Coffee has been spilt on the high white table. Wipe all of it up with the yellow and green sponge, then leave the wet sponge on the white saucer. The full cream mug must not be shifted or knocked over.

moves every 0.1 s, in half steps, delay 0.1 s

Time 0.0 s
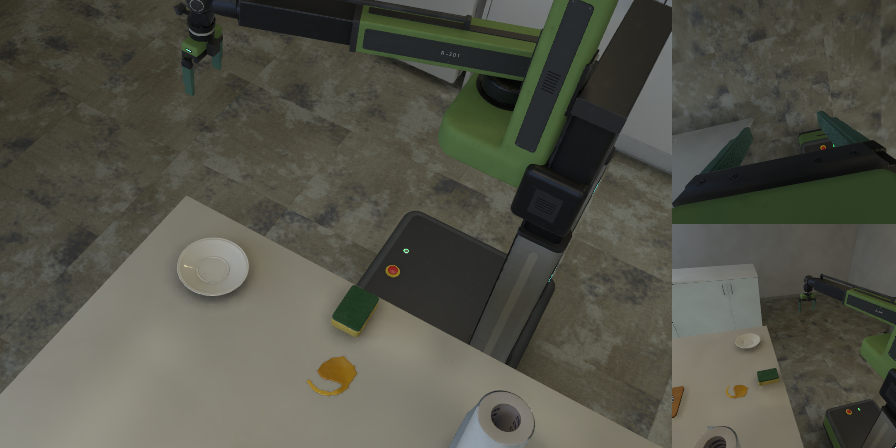C552 R449885660500600500549500587110e474818656

hold
R500496500
R500484500e500484500
R500466500e500466500
R500446500e500452500
R500432500e500444500
R500426500e500440500
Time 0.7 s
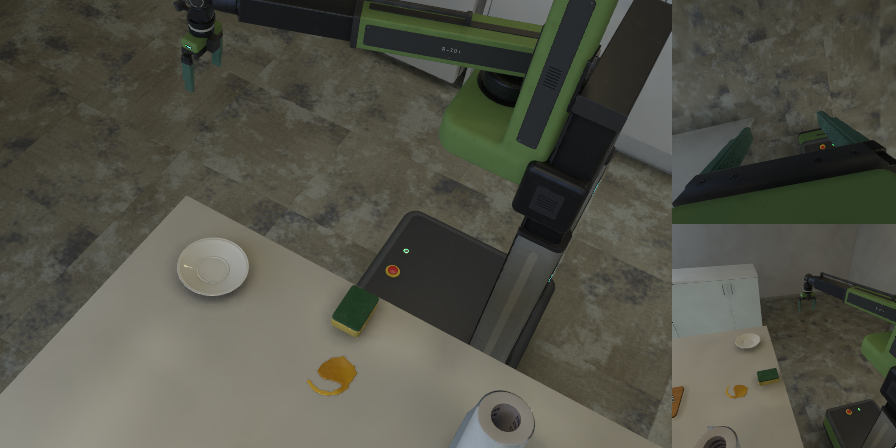C552 R449881660500600500549500587110e474814656

R500426500e500440500
R500426500e500440500
R500426500e500440500
R500428500e500440500
R500438500e500440500
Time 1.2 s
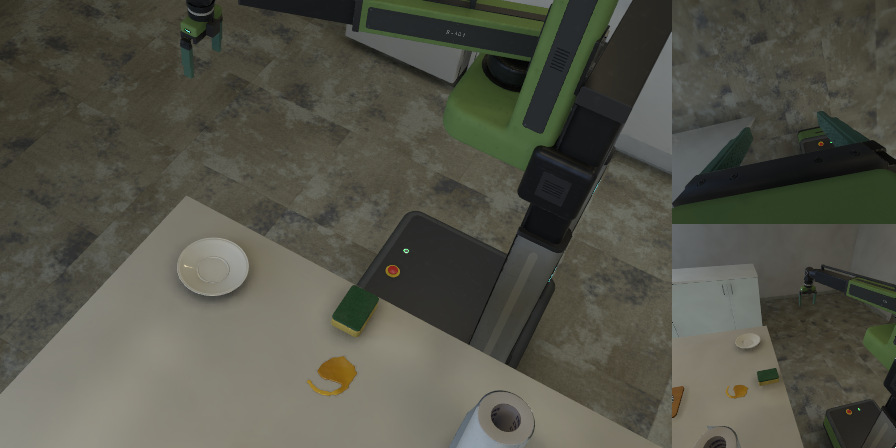C552 R449868660500600500549500587110e474799656

R500454500e500454500
hold
hold
hold
hold
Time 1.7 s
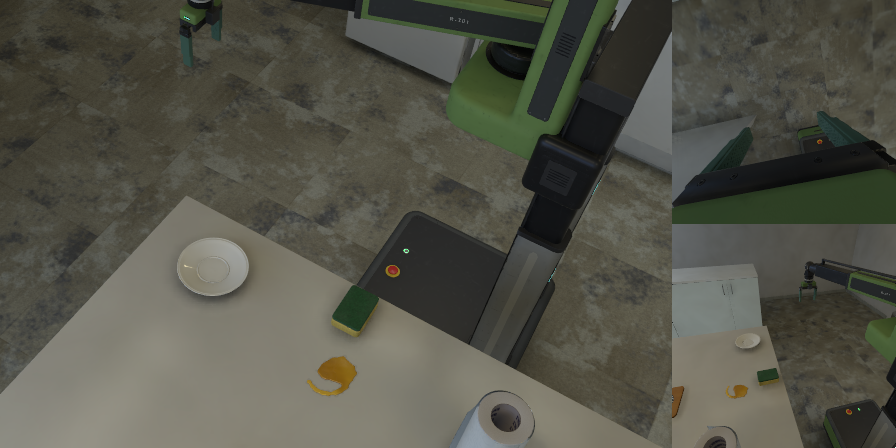C552 R449861660500600500549500587110e474794656

R508498478500496503488
R517498451501490507500
R530498421502482509500
R540498398501478512500
R544498384500474513500
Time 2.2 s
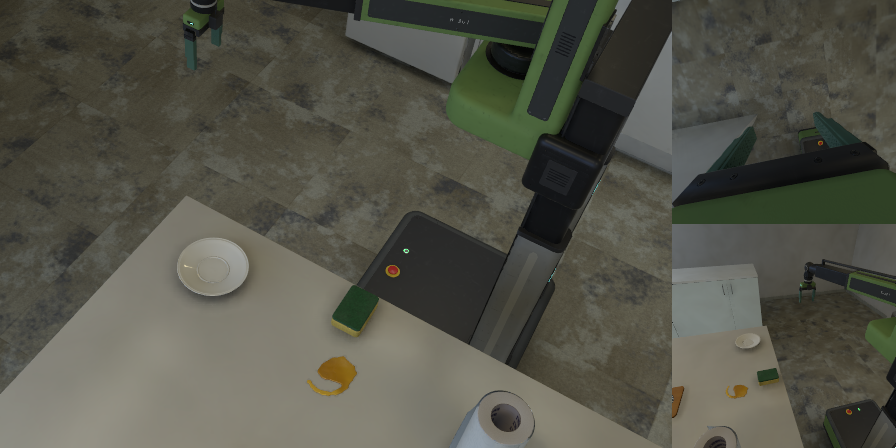C552 R451860654497600500545501589098e478793651

R550498375500472513500
R550498369500470513500
R553498367500470513500
R553498367500470513500
R555496368499470511500
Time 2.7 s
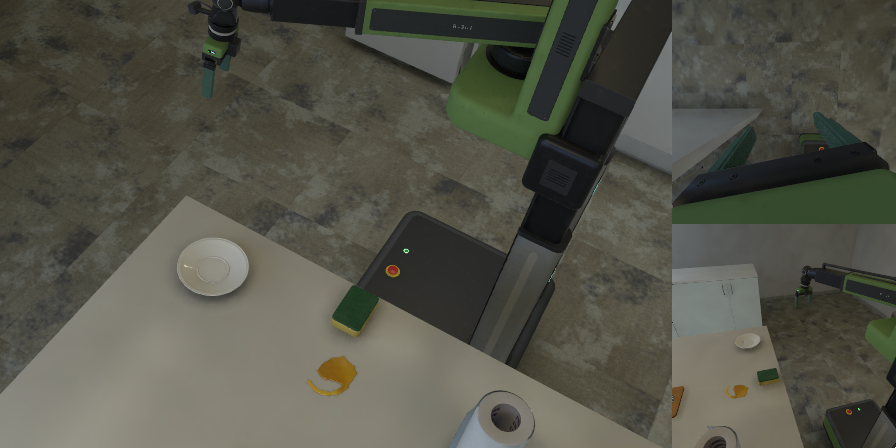C552 R461860629488599500527504596098e494793630

R555496368499470511500
R556496370497470510500
R556496370499468508500
R556496373499468508500
R559494370499468508500
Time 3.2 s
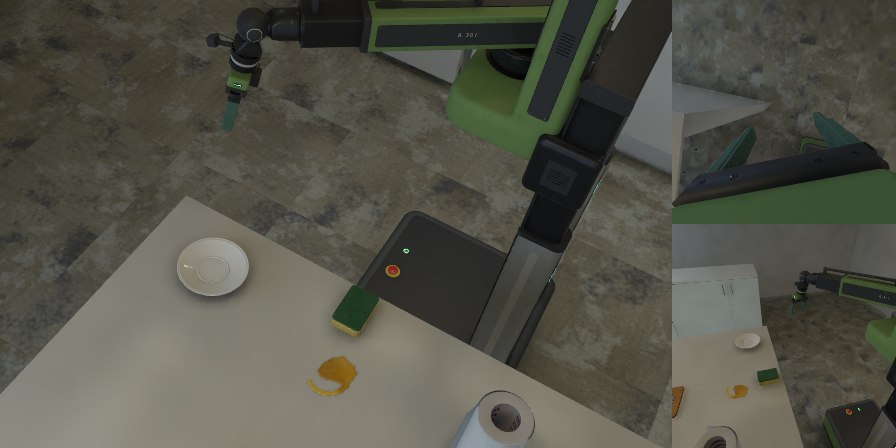C552 R473859600480598496504505600098e512794606

R559494368497468510500
R560494369498468507500
R561496374498468507500
R561496374498468507500
R563496372498468507500
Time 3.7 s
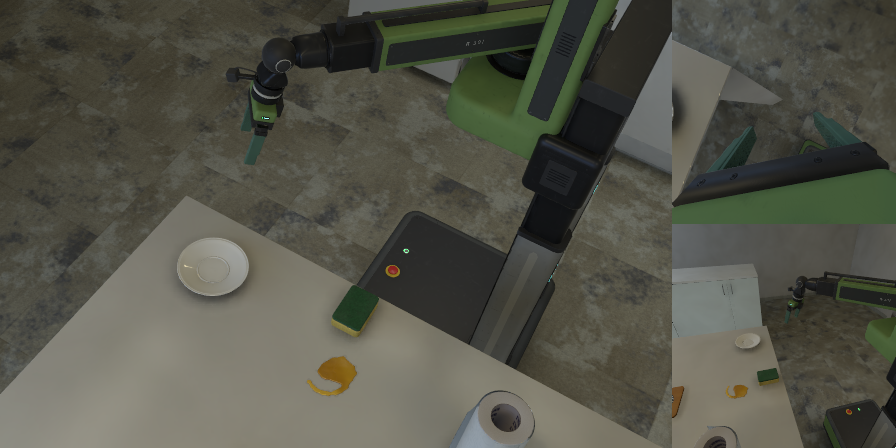C552 R485858574476597491481505598098e526793587

R566496370497466505500
R567496369497466505500
R570496372497466505500
R570498375498466504500
R569498377498468504500
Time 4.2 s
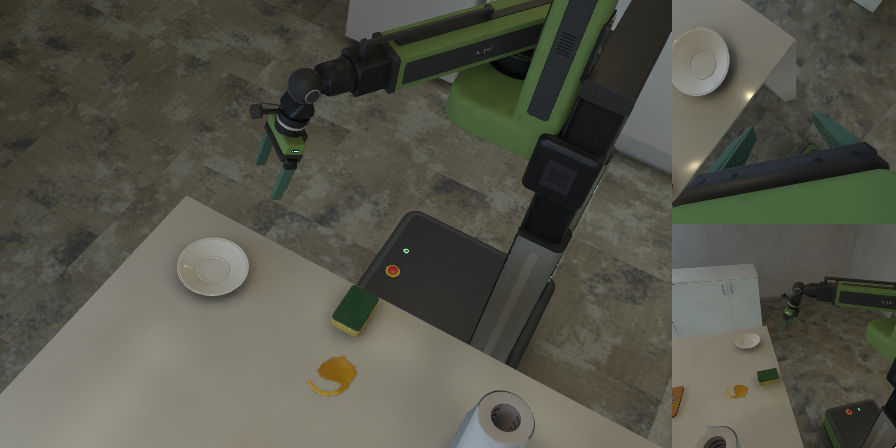C552 R497857551475596485461504592098e536793573

R569498377498468504500
R572496375498468504500
R577496374498468504500
R578496376498468504500
R578496378498468504500
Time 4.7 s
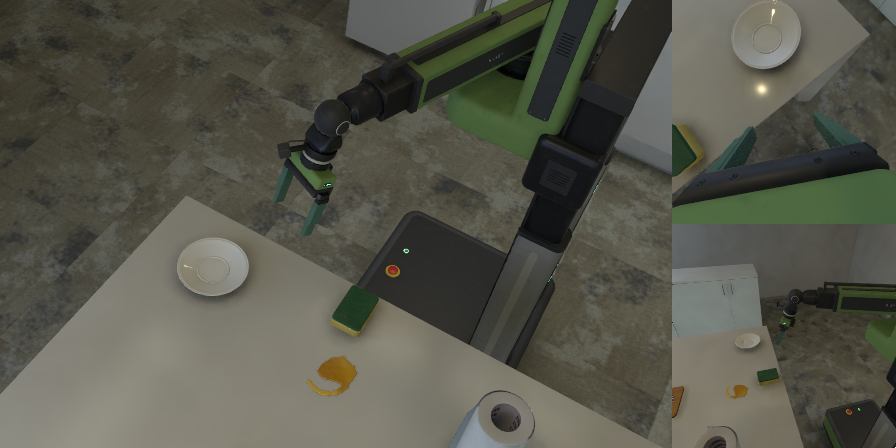C552 R512857526476595479441503581098e547794556

R576498380500468503500
R577498381498468501500
R579498380498468501500
R582498380498468501500
R582498380500470503500
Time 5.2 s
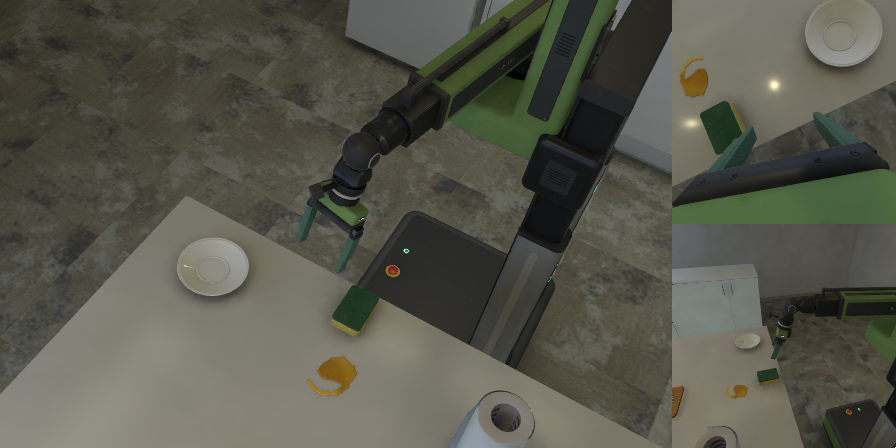C552 R528857501479594474425501566098e558794538

R579498387500472503500
R569498403498476501500
R555498424498480501500
R538498448500486500500
R525500467
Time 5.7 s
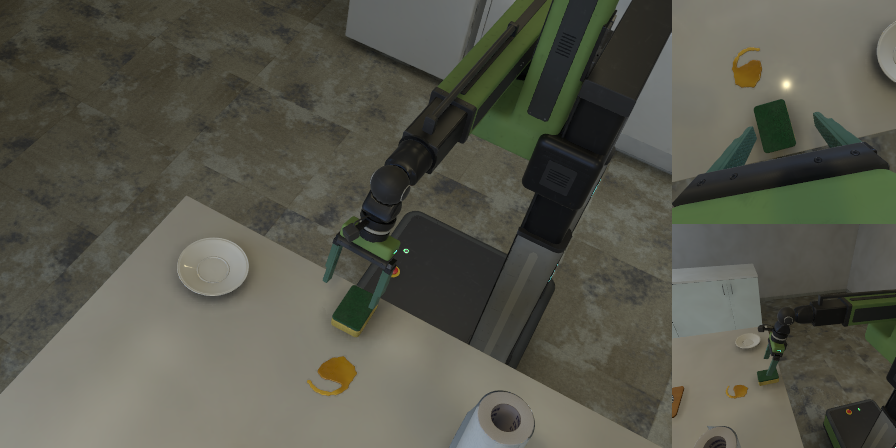C552 R543856480482594470414500551098e568794521

R512500483
R507500492499498498500
hold
hold
hold
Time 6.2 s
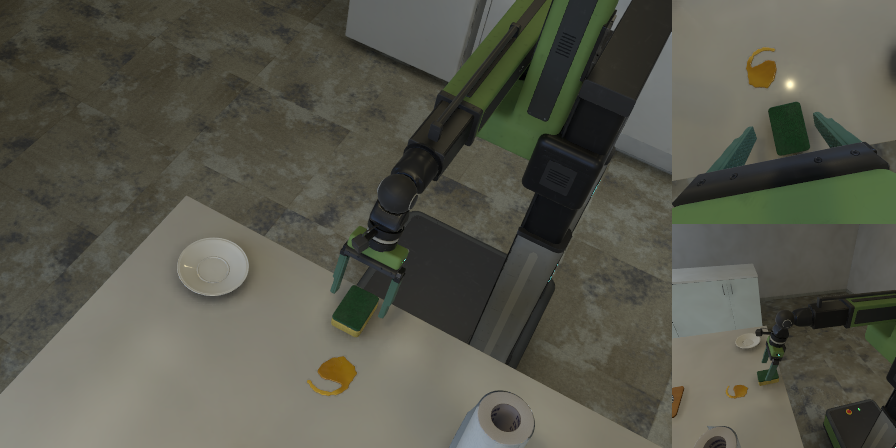C552 R546856476484594470412500548098e570794517

R498504501
R498518501e500518500
R500536500e500536500
R500554500e500550497
R500560500e500558497
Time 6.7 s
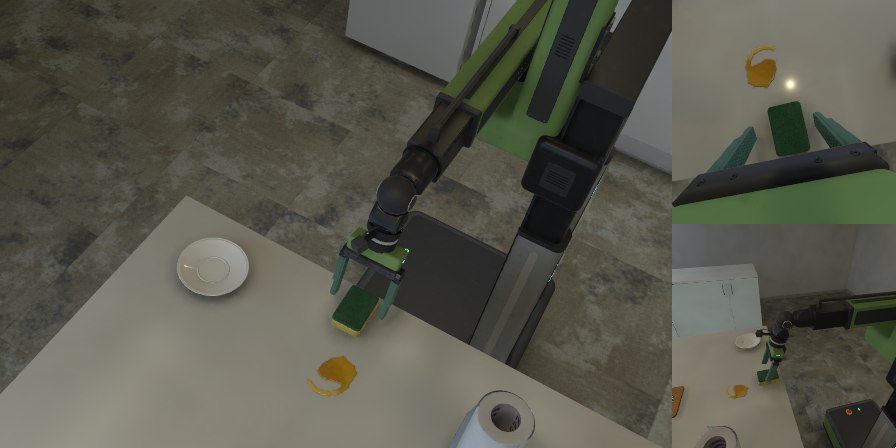C552 R546859476484594470412500548098e570796518

R500558500e501558502
R500544500e501544502
R500524500
hold
hold
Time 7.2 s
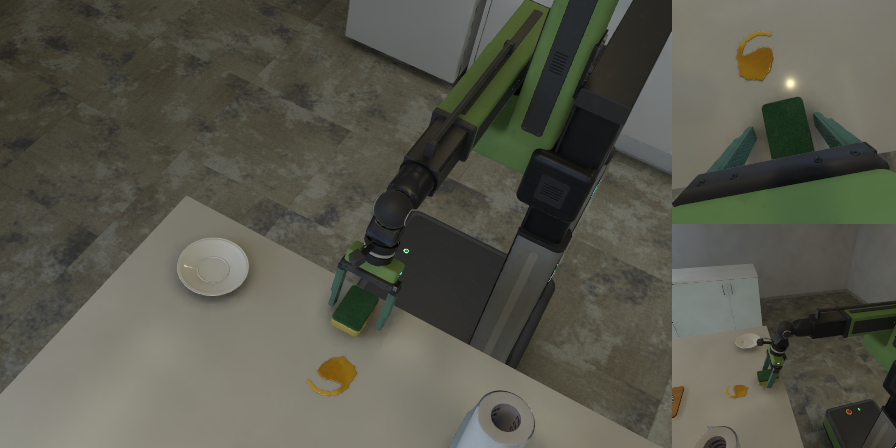C552 R546869476484594470412500548098e570806518

hold
R498498501500500500460
R498498501500500500460
R498500501500500500460
R500500500500500500466
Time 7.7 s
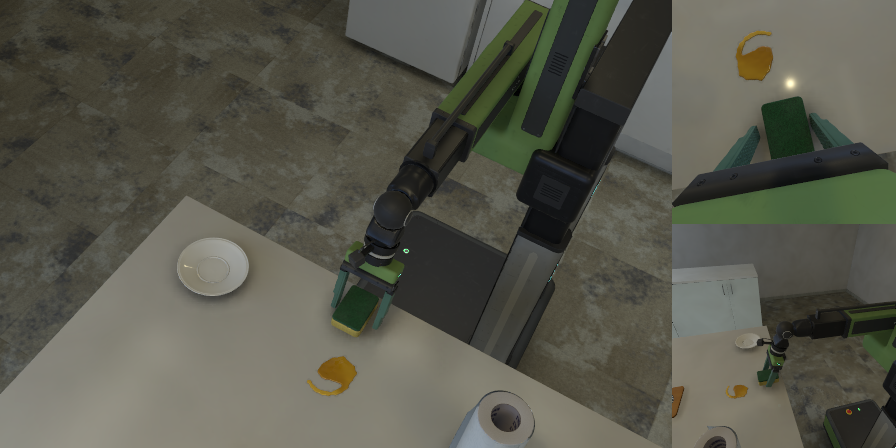C552 R546869476484594470412500548071e570806518

hold
hold
hold
hold
hold
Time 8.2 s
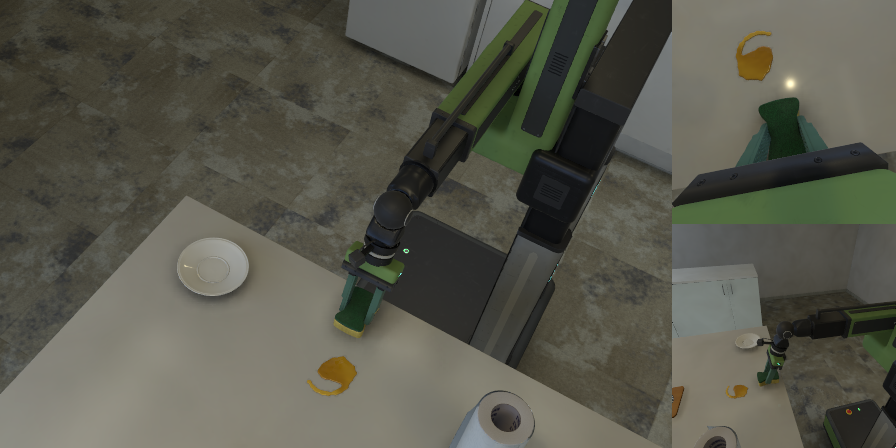C552 R546869476484594469412500548046e570806518

hold
R500496500
R500482500e502482499
R500464500e502464499
R500448500e501450502
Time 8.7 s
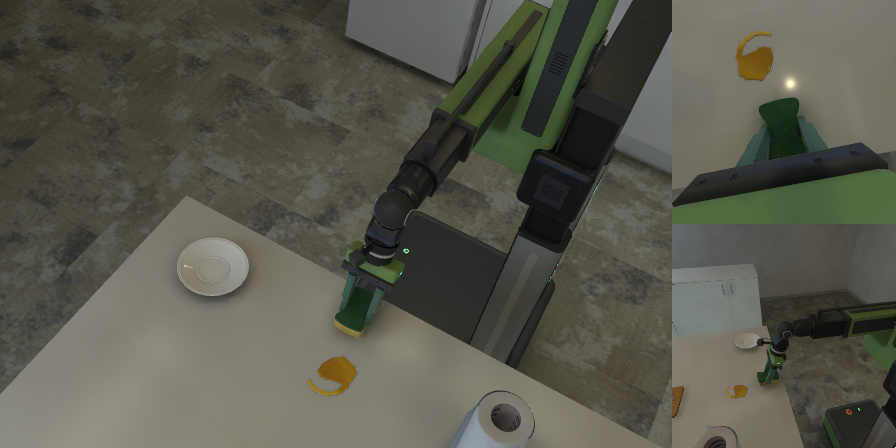C552 R546868476484594470412500548046e570805518

R500442500e500442500
R500448500e500448500
R500464500e500464500
hold
hold
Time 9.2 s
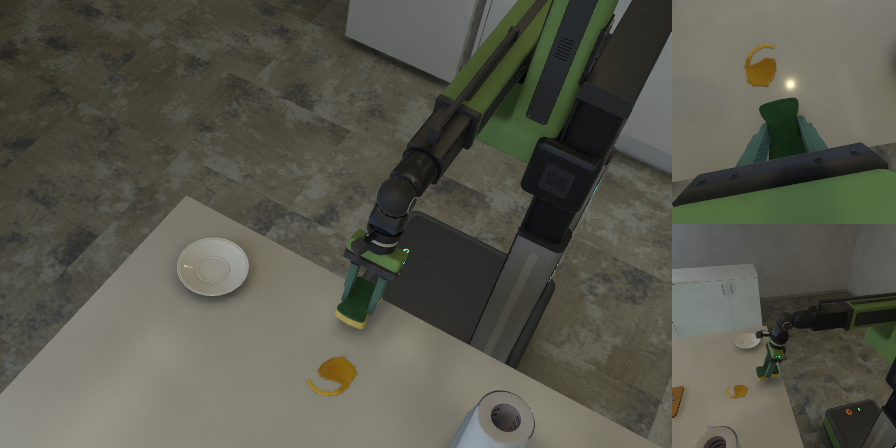C552 R546858476484594470412500548046e570795517

hold
hold
R500498477
R501498449498498501500
R502498415
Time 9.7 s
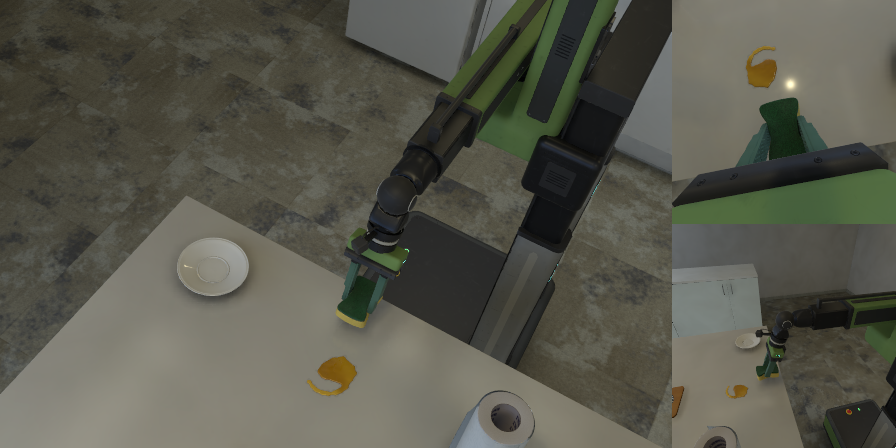C552 R546858475484594470412500548046e570795517

R501498390497500502500
R502496376497500502500
R504496372495500504500
R503496384
R503496404
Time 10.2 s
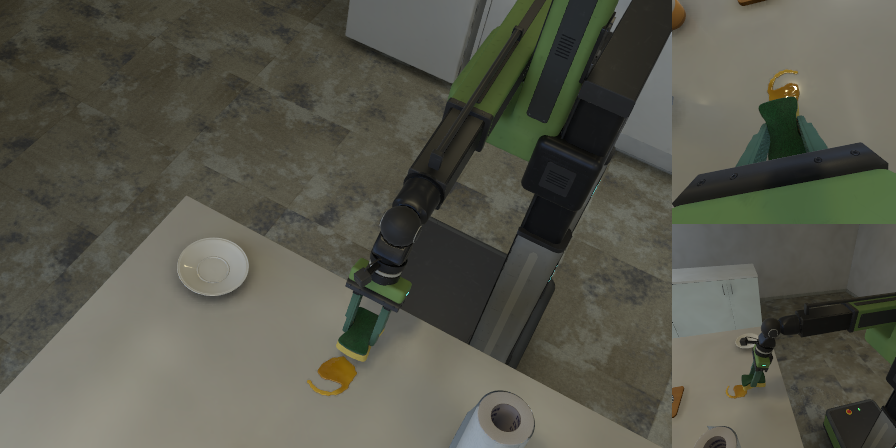C552 R547857454483593468412500547046e570795498

R500496434
R501496459
R500498480497500500500
hold
hold
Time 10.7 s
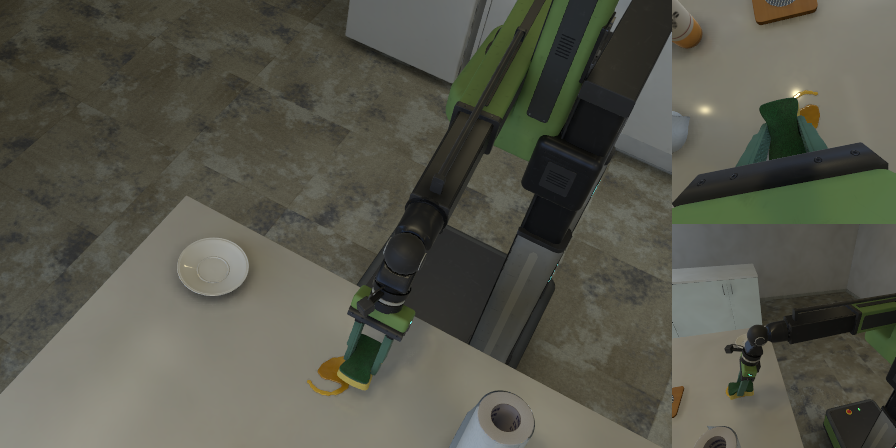C552 R547857441482593467412499547046e570795485

hold
hold
R500504500
R500516500e502518499
R500536500e502534499
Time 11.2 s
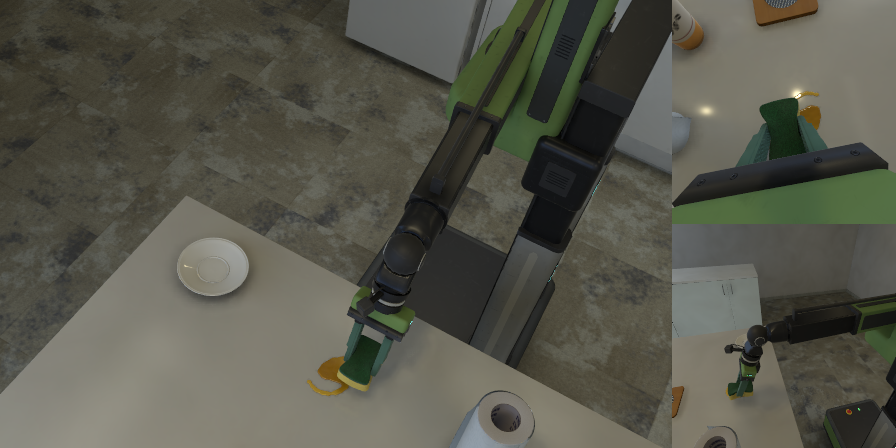C552 R547857440482592467412500548046e570795485

R500552500e500550497
R500562500e500558497
R500560500e503560500
R500546500e503548500
hold
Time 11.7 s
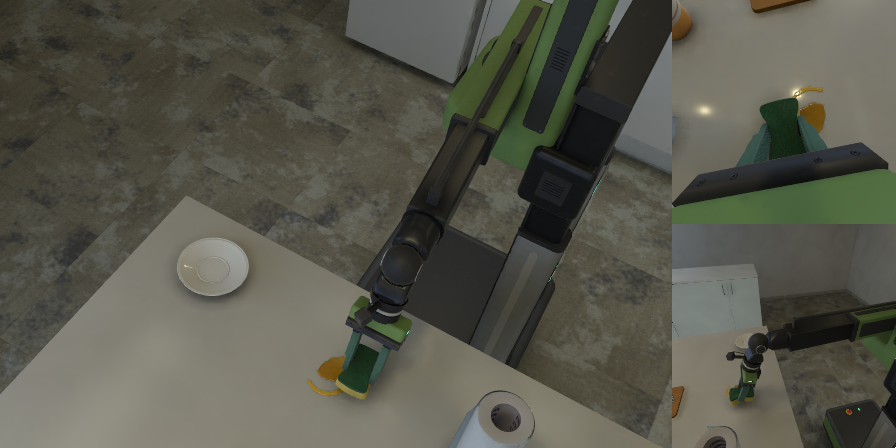C552 R547866440482593467412500548046e570804485

hold
hold
hold
R489502506
R477502513
